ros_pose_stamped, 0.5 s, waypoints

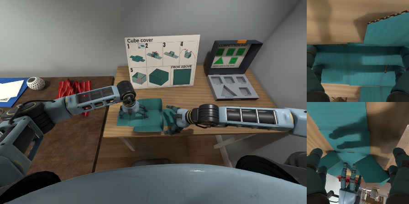R 345 -108 47, 30 49 -82, -95 19 -23, 112, tips 19 -68 130, 19 68 130, -19 69 130, -19 -68 130. L 411 90 7, 1 1 -100, -2 -100 -1, 112, tips 19 77 124, 19 -75 125, -19 -75 125, -19 78 124. Base. Head -4 58. Camera 120 -6 596, 53 -4 -85, -7 -100 0
right_pose: {position: {x: 0.3451, y: -0.1085, z: 0.0472}, orientation: {x: -0.632, y: 0.715, z: 0.089, w: 0.285}}
right_gripper: {position: 0.1117}
right_thumb: {thumb_x: 0.0188, thumb_y: -0.0684, thumb_z: 0.1296}
right_index: {index_x: 0.0186, index_y: 0.0683, index_z: 0.1298}
right_middle: {middle_x: -0.0186, middle_y: 0.0685, middle_z: 0.1299}
right_ring: {ring_x: -0.0186, ring_y: -0.0684, ring_z: 0.1298}
left_pose: {position: {x: 0.4113, y: 0.0899, z: 0.0074}, orientation: {x: -1.000, y: 0.012, z: -0.004, w: 0.007}}
left_gripper: {position: 0.1117}
left_thumb: {thumb_x: 0.0190, thumb_y: 0.0771, thumb_z: 0.1238}
left_index: {index_x: 0.0186, index_y: -0.0754, index_z: 0.1250}
left_middle: {middle_x: -0.0186, middle_y: -0.0752, middle_z: 0.1253}
left_ring: {ring_x: -0.0186, ring_y: 0.0777, ring_z: 0.1238}
base: {forward: 0.0000, left: 0.0000, turn_left: 0.000}
head: {pan: -0.069, tilt: 1.012}

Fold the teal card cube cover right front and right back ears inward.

right_pose: {position: {x: 0.3526, y: -0.0758, z: 0.0500}, orientation: {x: -0.603, y: 0.716, z: 0.078, w: 0.343}}
right_thumb: {thumb_x: 0.0188, thumb_y: -0.0811, thumb_z: 0.1214}
right_index: {index_x: 0.0186, index_y: 0.0805, index_z: 0.1218}
right_middle: {middle_x: -0.0186, middle_y: 0.0807, middle_z: 0.1219}
right_ring: {ring_x: -0.0186, ring_y: -0.0806, ring_z: 0.1218}
left_pose: {position: {x: 0.4100, y: 0.0911, z: 0.0024}, orientation: {x: -1.000, y: 0.014, z: -0.002, w: 0.016}}
left_thumb: {thumb_x: 0.0191, thumb_y: 0.0747, thumb_z: 0.1257}
left_index: {index_x: 0.0186, index_y: -0.0721, index_z: 0.1269}
left_middle: {middle_x: -0.0186, middle_y: -0.0721, middle_z: 0.1270}
left_ring: {ring_x: -0.0186, ring_y: 0.0721, ring_z: 0.1263}
base: {forward: 0.0002, left: -0.0001, turn_left: 0.000}
head: {pan: -0.069, tilt: 1.011}
